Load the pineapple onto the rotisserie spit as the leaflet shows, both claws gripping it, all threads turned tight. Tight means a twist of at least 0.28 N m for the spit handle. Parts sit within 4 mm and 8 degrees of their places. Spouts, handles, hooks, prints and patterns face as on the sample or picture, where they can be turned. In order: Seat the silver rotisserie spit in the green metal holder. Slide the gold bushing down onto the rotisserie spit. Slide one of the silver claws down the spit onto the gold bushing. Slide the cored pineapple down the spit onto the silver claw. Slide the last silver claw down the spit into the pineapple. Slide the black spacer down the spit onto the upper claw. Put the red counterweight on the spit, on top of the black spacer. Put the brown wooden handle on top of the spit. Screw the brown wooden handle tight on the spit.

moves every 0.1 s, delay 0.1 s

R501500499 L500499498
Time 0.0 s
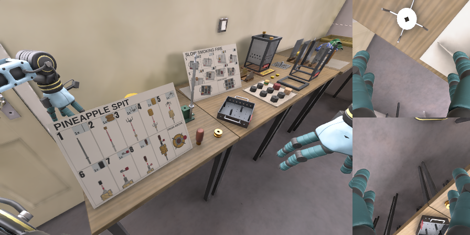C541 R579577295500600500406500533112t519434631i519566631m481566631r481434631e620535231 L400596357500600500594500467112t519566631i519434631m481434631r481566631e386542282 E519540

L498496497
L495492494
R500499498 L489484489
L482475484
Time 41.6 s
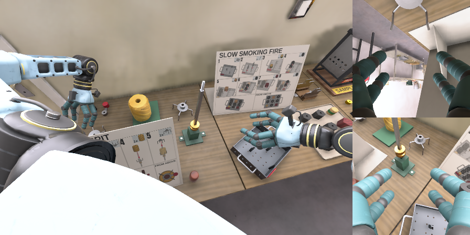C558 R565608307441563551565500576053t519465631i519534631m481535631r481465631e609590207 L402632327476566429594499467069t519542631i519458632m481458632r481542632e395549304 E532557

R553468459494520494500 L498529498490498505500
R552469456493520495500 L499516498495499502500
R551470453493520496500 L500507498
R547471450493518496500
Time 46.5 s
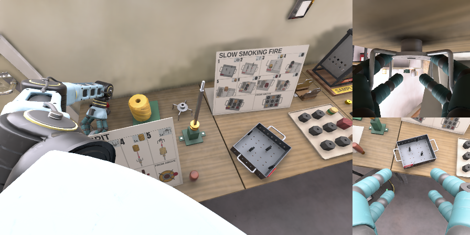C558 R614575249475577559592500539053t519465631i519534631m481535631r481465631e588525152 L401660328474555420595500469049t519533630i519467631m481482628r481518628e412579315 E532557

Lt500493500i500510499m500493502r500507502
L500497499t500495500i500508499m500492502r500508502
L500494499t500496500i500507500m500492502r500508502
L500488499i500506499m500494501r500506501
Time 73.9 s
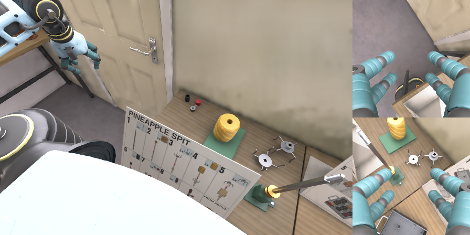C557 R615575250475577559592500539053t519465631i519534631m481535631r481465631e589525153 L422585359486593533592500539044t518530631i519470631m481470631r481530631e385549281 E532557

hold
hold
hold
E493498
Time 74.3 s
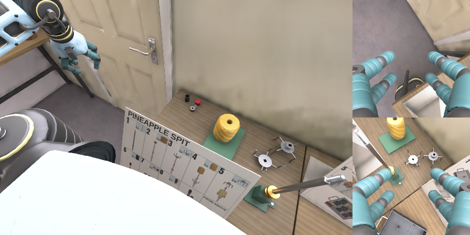C558 R614575249475577559592500539053t519465631i519534631m481535631r481465631e588525152 L421585359486593533592500539044t518530631i519470631m481470631r481530631e385549280 E532557

E471493
E438485
E405478
E383473
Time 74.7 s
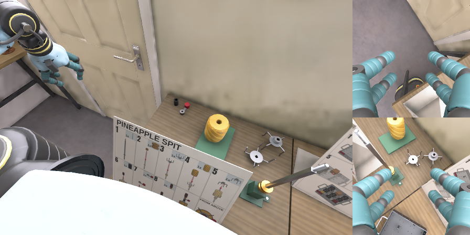C555 R610576266467577555585500552053t519465631i519534631m481535631r481465631e599525166 L403586345481593530585500553044t518530631i519470631m481470631r481530631e379550262 E523555

E377471
E388474
E416480
hold
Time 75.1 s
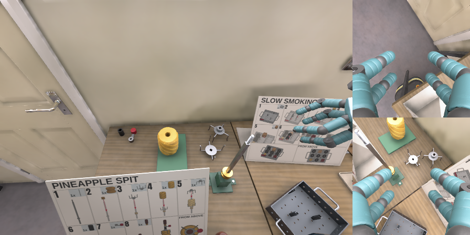C549 R580578313444577532550500587053t519465631i519534631m481535631r481465631e619528220 L361588283469593518549500587044t518530631i519470631m481470631r481530631e379552199 E494548

hold
hold
hold
hold
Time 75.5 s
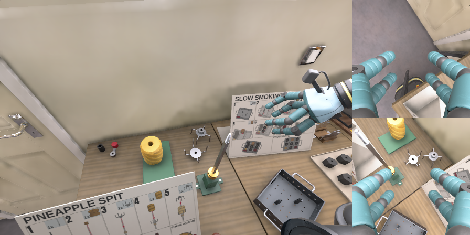C547 R570579322441577525539500592053t519465631i519534631m481535631r481465631e619528234 L355588266467593514539500592044t518530631i519470631m481470631r481530631e384553184 E487547

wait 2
R498504502501501501500t500492500i500508500m500508500r500492500
R495510505501502503500
R488520509502503505500
R482529513503504507500
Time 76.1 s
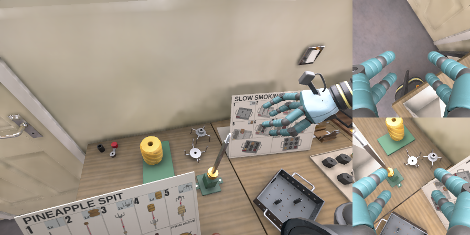C547 R569580323440576526540500592064t519460631i519539631m481540631r481460631e619529235 L355588266467593514539500592044t518530631i519470631m481470631r481530631e384553184 E487547

R474541518505505509500r500499500
R468549520505506510500
R463555521505506510500
R461557520505506509500
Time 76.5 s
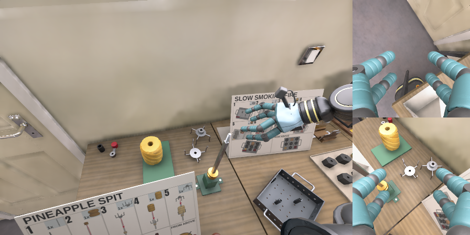C547 R559596330434567534546501589068t519458631i519542631m481542631r481458631e622534242 L355588266467593514539500592044t518530631i519470631m481470631r481530631e384553184 E487547

R460558519506506509500
R459557518506506508500
R459557517506506508500
R459557517505506507500
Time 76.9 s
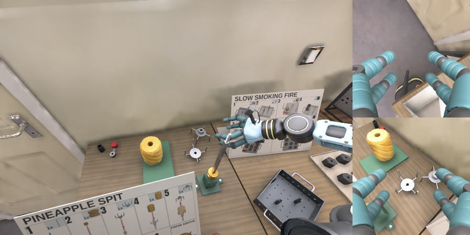C547 R545616337429557542551500586068t519458631i519542631m481542631r481458631e624547258 L355588266467593514539500592044t518530631i519470631m481470631r481530631e384553184 E487547

R460557515504505506500
R462556513503504505500
R467550509
R474542506502502501500
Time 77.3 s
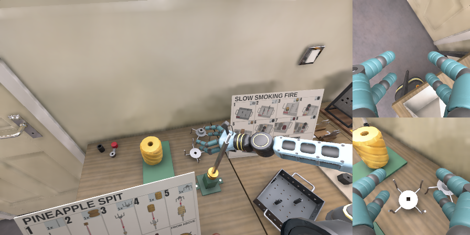C547 R530635343428550548556501583068t519458631i519542631m481542631r481458631e620566272 L355588266467593514539500592044t518530631i519470631m481470631r481530631e384553184 E487547

R484530502
R492519501501501500500
R498510499
R500504500
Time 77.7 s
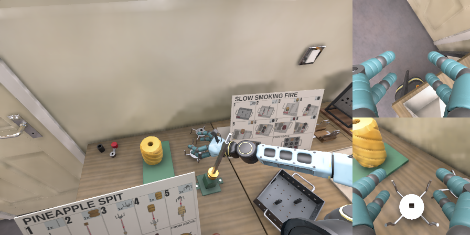C547 R524646345428548550557500582068t519458631i519542631m481542631r481458631e614578276 L355588266467593514539500592044t518530631i519470631m481470631r481530631e384553184 E487547

hold
hold
hold
R501502499
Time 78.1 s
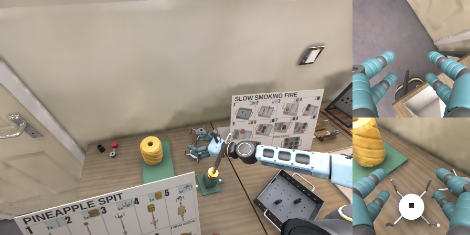C547 R524646345428548550557500582068t519458631i519542631m481542631r481458631e614579276 L355588266467593514539500592044t518530631i519470631m481470631r481530631e384553184 E487547

R501506498
R501513498
R501521499
R501528499
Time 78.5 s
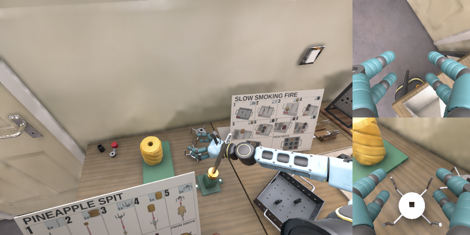C547 R524649345428548550557500582068t519458631i519542631m481542631r481458631e613582275 L355588266467593514539500592044t518530631i519470631m481470631r481530631e384553184 E487547

R502531499e488530486
R502529499
R502523499
R501516498
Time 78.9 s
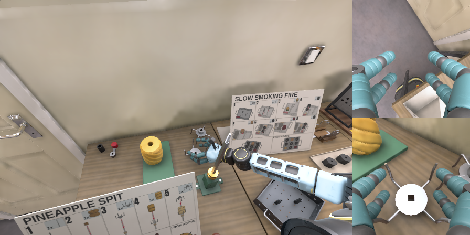C547 R524660345428548549557500582068t519458631i519542631m481542631r481458631e609592270 L355588266467593514539500592044t518530631i519470631m481470631r481530631e384553184 E487547

R501509498
R500504499
hold
hold
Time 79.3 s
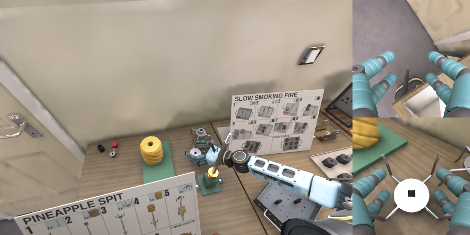C547 R524663345428548550557500582068t519458631i519542631m481542631r481458631e607596268 L355588266467593514539500592044t518530631i519470631m481470631r481530631e384553184 E487547

Rt500506500i500495500m500494500r500506500
Rt500512500i500489500m500488500r500512500
Rt500501500i500499500m500498500r500502500
Rt500504499i500492499m500492499r500508499
R501500499t500509498i500485497m500485497r500515497
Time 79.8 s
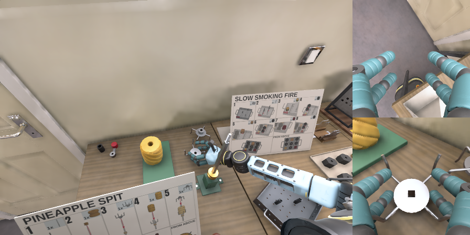C547 R524663345428548550557500582055t519465631i519536631m481536631r481465631e607596268 L355588266467593514539500592044t518530631i519470631m481470631r481530631e384553184 E487547

Rt500515497i500477495m500477495r500522495
Rm500479496
Rt500496502i500507502m500497501r500503501
hold
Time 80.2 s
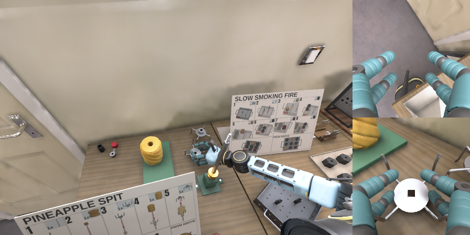C547 R524663345428548550557500582024t519477629i519518628m481533630r481467631e607596268 L355588266467593514539500592044t518530631i519470631m481470631r481530631e384553184 E487547

Rm500496501r500504501
R501499499t500498500m500495500r500506500
R501498499m500494499
R501495499m500493499r500507499
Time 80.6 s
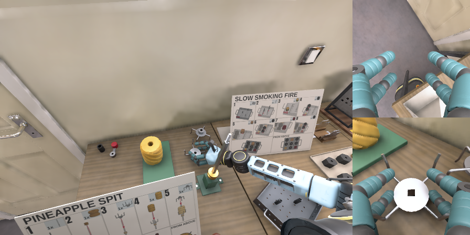C547 R524663345428548550557500582043t519470631i519529631m481534632r481466632e607596268 L355589266467593514539500592044t518530631i519470631m481470631r481530631e384553184 E487547

R501488499r500508499
R500482499m500492499
R501481499r500509499
R500485499m500491499
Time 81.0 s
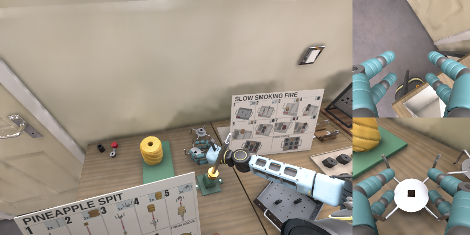C547 R524660344428549550557500582044t519470631i519530631m481534631r481466632e609593269 L355588266467593514539500592044t518530631i519470631m481470631r481530631e384553184 E487547

Rm500490499r500510498
R500495500
R501498499m500489499r500511498
Rm500489498
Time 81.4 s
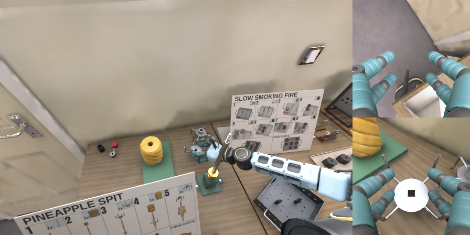C547 R524656344428549550557500582045t519470631i519530631m481534632r481467631e610590271 L355588266467593514539500592044t518530631i519470631m481470631r481530631e384553184 E487547

Rm500488498r500512498
hold
R500495499m500487498r500513498
R500488499
R500476500m500486498r500514498
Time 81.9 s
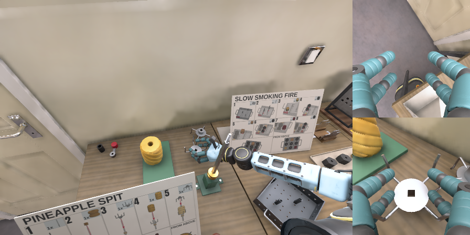C547 R524656344428548550557500582045t519470631i519530631m481533631r481467631e611589271 L355588266467593514539500592044t518530631i519470631m481470631r481530631e384553184 E487547

R500465499500499500500r500514497
R501453498500497500500m500485497r500515497
R503445496500495500500
R504438493500492500500m500484497r500516497
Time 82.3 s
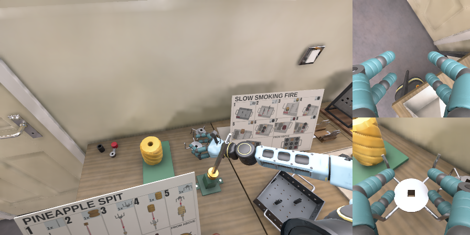C547 R524645344428549549556500583045t519470631i519530631m481533631r481467631e614578276 L355588266467593514539500592044t518530631i519470631m481470631r481530631e384553184 E487547

R505435490500489500500
R505433487500486500500m500484497r500517497
R505432484500484500500m500483497
R505432483500482501500r500518496
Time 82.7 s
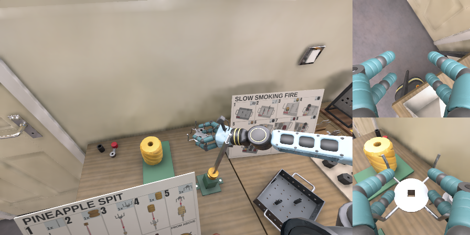C547 R526623341423549540546500589045t519470631i519530631m481533631r481467631e620562274 L355588266467593514539500592044t518530631i519470631m481470631r481530631e384553184 E487547

R505431484500481501500m500482496
R505431484501481501500r500519496
R506431484501481501500
R506432482500481501500m500481496
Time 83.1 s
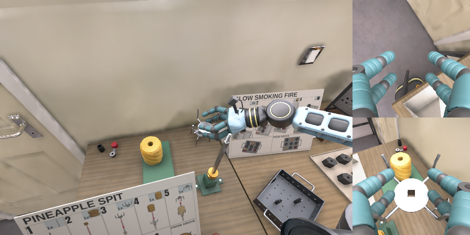C547 R527600336416549523527500596045t519470631i519530631m481533631r481467631e623555267 L355588266467593514539500592044t518530631i519470631m481470631r481530631e384553184 E487547

R507434481500481501500r500520496
R508439475500481500500
R511446469501481500500m500480496r500521496e502498497
R513458461501482501500e503500490 Le499502500
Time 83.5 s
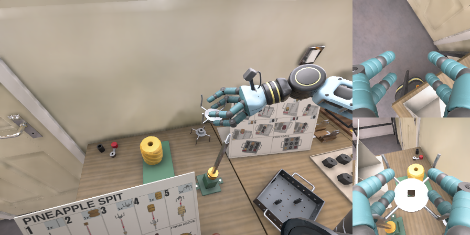C547 R530577329413548504505500600045t519470631i519530631m481533631r481467631e623553265 L355588266467593514539500592044t518530631i519470631m481470631r481530631e384553184 E487547

R515471457500483501500m500479495r500521495e505500485
R514485460500485501500r500522495e505500483
R511496467500488501500
R507504478500492500500m500478495r500523495
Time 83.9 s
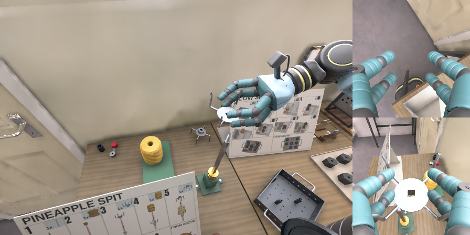C547 R534565315413548488486500599045t519470631i519530631m481533631r481467631e624552259 L355588266467593514539500592044t518530631i519470631m481470631r481530631e384552184 E487547

R504507488
R502505495m500477495
Rr500524494
R501500498500499500500m500477494
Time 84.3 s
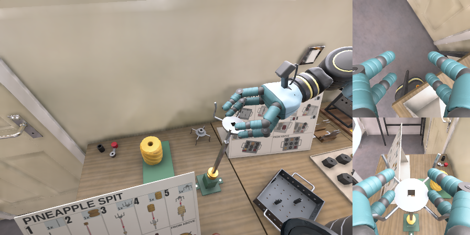C547 R536567309414548482479500598045t519470631i519530631m481533631r481467631e625552256 L355588266467593514539500592044t518530631i519470631m481470631r481530631e384552184 E487547

Rm500476494
Rr500525494
hold
Rm500475494
R500501500r500526493
R500504500
R500508500m500474493
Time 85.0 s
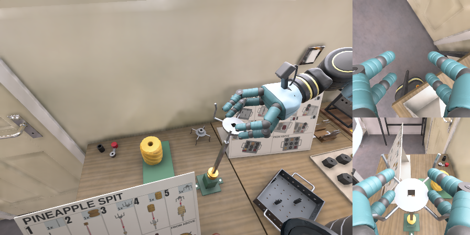C547 R536567309414548481478500598045t519470631i519530631m481533631r481467631e625552256 L355588266467593514539500592044t518530631i519470631m481470631r481530631e384552184 E487547

R501511499r500527493
R501515499m500473493
R501518499
R500520499r500528493
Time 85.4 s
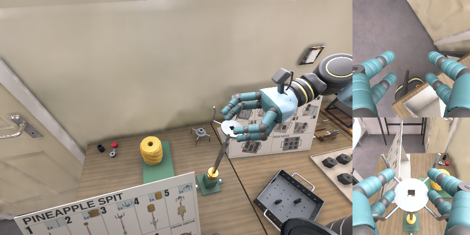C547 R536571309414548481478500598045t519470631i519530631m481533631r481468631e625552256 L355588266467593514539500592044t518530631i519470631m481470631r481530631e384552184 E487547

R500521498m500472492r500528492
R500523499
R501526499r500529492
R501533499m500471492
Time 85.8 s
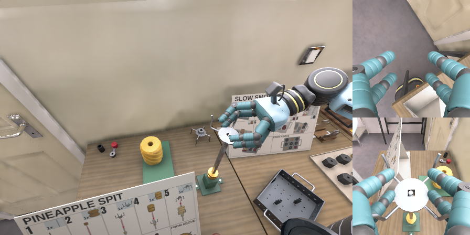C547 R536579309414548481478500598045t519470631i519530631m481533631r481468631e625552256 L355588266467593514539500592044t518530631i519470631m481470631r481530631e384552184 E487547

R501541499
R501547499500500499500
R501550498m500470491r500530491
R501551498
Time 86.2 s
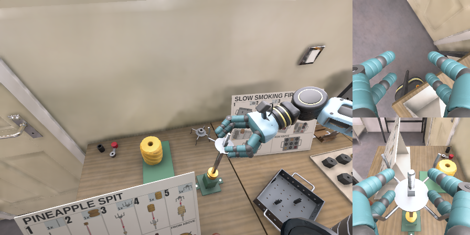C547 R536593309414548481478500598045t519470631i519530631m481532631r481468631e625553257 L355588266467593514539500592044t518530631i519470631m481470631r481530631e384552184 E487547

R500551498
R500551499m500469491
R500551499r500531491
R501549499
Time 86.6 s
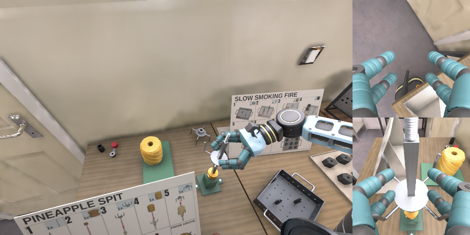C547 R536611309414548481478500598045t519470631i519530631m481532631r481468631e624555263 L355588266467593514539500592044t518530631i519470631m481470631r481530631e384552184 E487547

R501545498m500468490r500531490
R500535498r500532490
R500525499
R500515499
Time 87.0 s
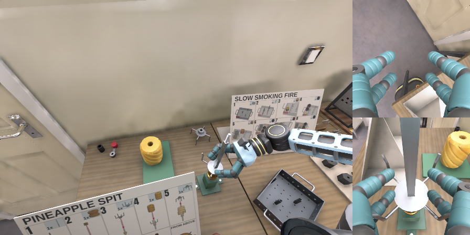C547 R536628309414548480478500598045t519470631i519530631m481532631r481468631e622559269 L355588266467593514539500592044t518530631i519470631m481470631r481530631e384552184 E487547

R500508499m500467490
R500503499r500533490
Rr500533489
Rm500466489
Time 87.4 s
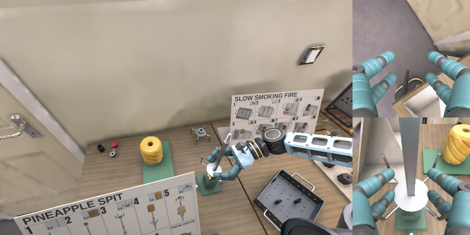C547 R536632309415548481478500598045t519470631i519530631m481532631r481468631e621561271 L355588266467593514539500592044t518530631i519470631m481470631r481530631e384552184 E487547

hold
R500500499r500534489
Rt500493500i500507500m500471492r500528492
Rt500484500i500516500m500482496r500518496
Rm500484497r500516497
Rm500487498r500513498
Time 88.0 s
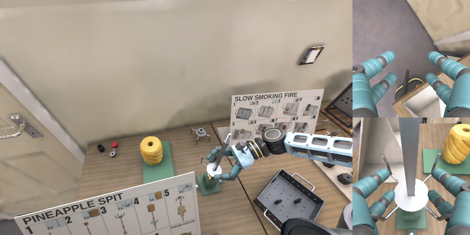C547 R536632309415549481478500598065t519459631i519540632m481533631r481467631e621561271 L355588266467593514539500592044t518530631i519470631m481470631r481530631e384552184 E487547

Rm500489499r500511499
Rm500491499r500508499
Rm500494499r500506499
Rm500496500r500503500
Rm500499500r500501500
Rm500501500r500499500
Rm500503500r500497500
Rm500505500r500495500
Rm500507500r500493500
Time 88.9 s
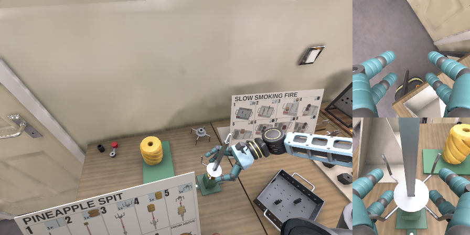C547 R536632309415549481478500598076t519454631i519546631m481535631r481465631e621561271 L355588266467593514539500592044t518530631i519470631m481470631r481530631e384552184 E487547

Rm500509500r500492500
Rr500493500
Rm500505500r500495500
L501500500t500506500i500493500m500494500r500506500
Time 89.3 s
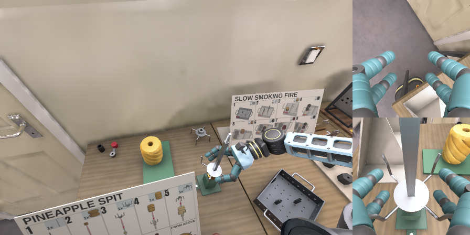C547 R536632309415548481478500598076t519454631i519546631m481544632r481457631e621561271 L355588266467593514539500592044t518530631i519470631m481470631r481530631e384552184 E487547

R500496499 L505501502499499498500t500518500i500482500m500482500r500518500
R501491499 L511503506498498495500t500529500i500471500m500471500r500529500
R502483500 L522506514496495490500t500526500i500470500m500470500r500530500
R504475501500502499500 L533510522495493486500t500517499
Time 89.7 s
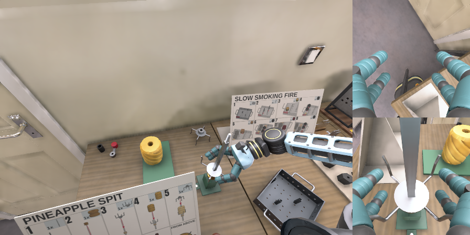C547 R536631309415548481478500598076t519454631i519546631m481546632r481454631e621560270 L357589267469594512538500593077t518548632i519454632m481454632r481545632e383552186 E487547

R510464503500505497500 L545514531494490480500t500508499i500490499m500490499
R518456505501510495500 L553518536493489476500
R529449509501516491500e511481450 L558519539493488473500
R537446511501521488500 L560520539494487472500
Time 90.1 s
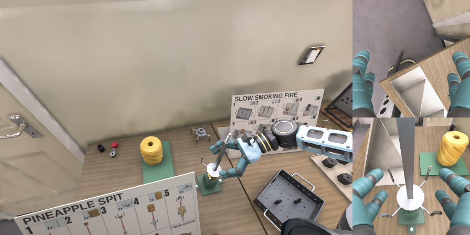C547 R539620310416552486484500599076t519454631i519546631m481546632r481454631e624555262 L371594277489599503528500596112t518565631i519435631m481435631r481566631e376552199 E487547

R542443513500525486500 L560519539495487472500
R545443514499526485500 L560520539497487472500
R545444515498526486500 L560520539498487472500
R543446515497524487500 L561521540499487474500
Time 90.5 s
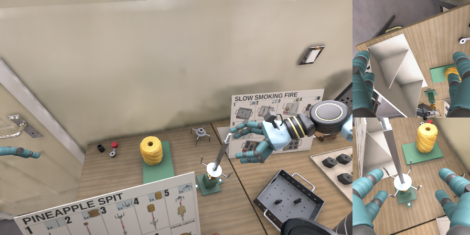C547 R553600316425565509512500599076t519454631i519546631m481546632r481454631e625549243 L393601291523597496512501599112t518566631i519434631m481434631r481566631e373554217 E487547

R537452514497519490500 L561521540500489478500e501509535
R530460511497514493500 L561521540501492483500e503508536
R521472508499508496500 L562520539502495488500
R514482504 L562520539502496493500
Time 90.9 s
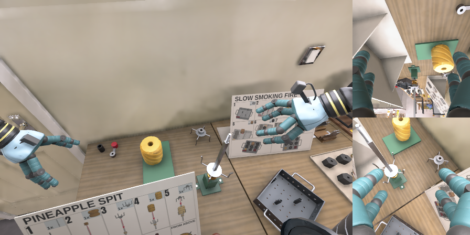C547 R567583321439575523536500593076t519454631i519546631m481546632r481454631e624545235 L416608305549587499499501600112t518566631i519434631m481434631r481566631e373557230 E487547

R507490501 L563519539502498496500
L562520539502498498500
L562520539502499498500
L562520539
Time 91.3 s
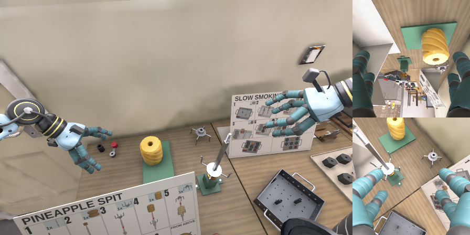C547 R570578322441576525539500592076t519454631i519546631m481546632r481454631e624544235 L438615319555584501497501600112t518566631i519434631m481434631r481566631e378561248 E487547

L561521539502499498500
L559521537
L550520532502498499500
L540518525
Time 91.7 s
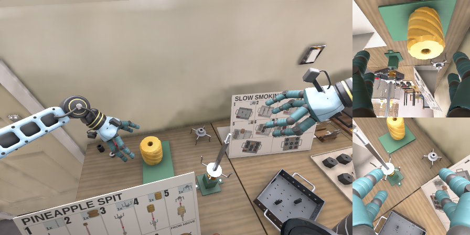C547 R570579322441576525539500592076t519454631i519546631m481546632r481454631e623544234 L460623332557582501496501600112t518566631i519434631m481434631r481566631e390567266 E487547

L526515516
L514511509
L505506504
hold
